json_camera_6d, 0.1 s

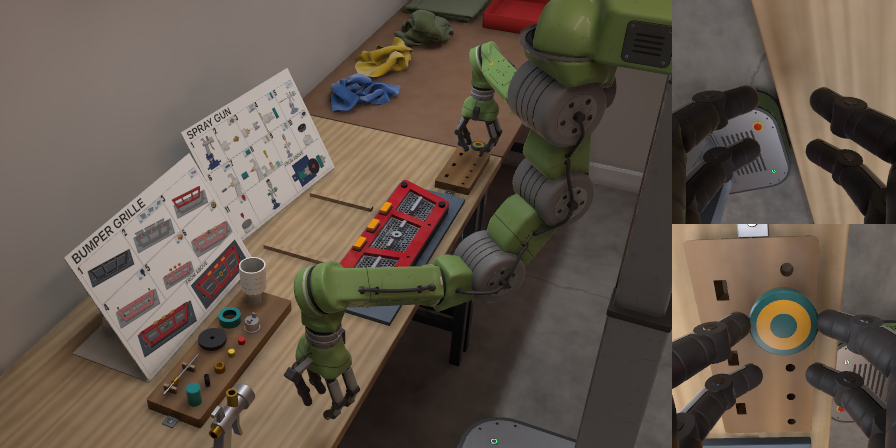R 381 -212 2252, 0 81 58, 90 25 -35, 38, tips 18 -27 146, 18 27 147, -18 21 145, -18 -22 145. L -20 307 1450, 0 82 58, -76 -37 53, 29, tips 18 23 146, 18 -23 146, -18 -23 146, -18 23 146. Base. Camera 1209, 0 -81 -58
{"right": {"position": [0.381, -0.212, 2.252], "rotation": [0.429, -0.528, 0.732, 0.903, 0.251, -0.349], "gripper": 0.038, "thumb": [0.018, -0.027, 0.146], "index": [0.018, 0.027, 0.147], "middle": [-0.018, 0.021, 0.145], "ring": [-0.018, -0.022, 0.145]}, "left": {"position": [-0.020, 0.307, 1.450], "rotation": [-0.649, 0.441, -0.619, -0.760, -0.374, 0.531], "gripper": 0.029, "thumb": [0.018, 0.023, 0.146], "index": [0.018, -0.023, 0.146], "middle": [-0.018, -0.023, 0.146], "ring": [-0.018, 0.023, 0.146]}, "base": [0.000, 0.000, 0.000]}

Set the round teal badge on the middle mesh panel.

{"right": {"position": [0.353, -0.195, 2.211], "rotation": [0.429, -0.525, 0.735, 0.903, 0.248, -0.351], "gripper": 0.023, "thumb": [0.018, -0.022, 0.145], "index": [0.018, 0.022, 0.145], "middle": [-0.018, 0.022, 0.145], "ring": [-0.018, -0.023, 0.145]}, "left": {"position": [-0.020, 0.308, 1.450], "rotation": [-0.649, 0.442, -0.619, -0.761, -0.375, 0.530], "gripper": 0.030, "thumb": [0.018, 0.023, 0.146], "index": [0.018, -0.024, 0.146], "middle": [-0.018, -0.024, 0.147], "ring": [-0.018, 0.024, 0.147]}, "base": [0.000, 0.000, 0.000]}
